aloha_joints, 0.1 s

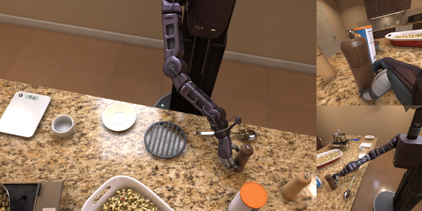R joints 55 -7 -71 51 13 -31 108, 621 221 57, 17 76 -62, 97 -22 0, 46, tips 13 9 105, 18 67 105, 3 68 106, -10 64 102, -23 65 92. Torso joints 766. Camera 1196 -33 1168, -57 -8 -82, -19 98 4
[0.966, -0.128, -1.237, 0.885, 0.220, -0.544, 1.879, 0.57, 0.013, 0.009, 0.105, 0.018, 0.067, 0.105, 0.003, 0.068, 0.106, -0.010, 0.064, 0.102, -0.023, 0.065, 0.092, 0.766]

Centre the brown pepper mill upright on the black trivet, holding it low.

[0.966, -0.128, -1.237, 0.885, 0.221, -0.544, 1.879, 0.37, 0.016, 0.048, 0.093, 0.017, 0.047, 0.101, 0.003, 0.058, 0.103, -0.010, 0.058, 0.101, -0.023, 0.065, 0.092, 0.766]
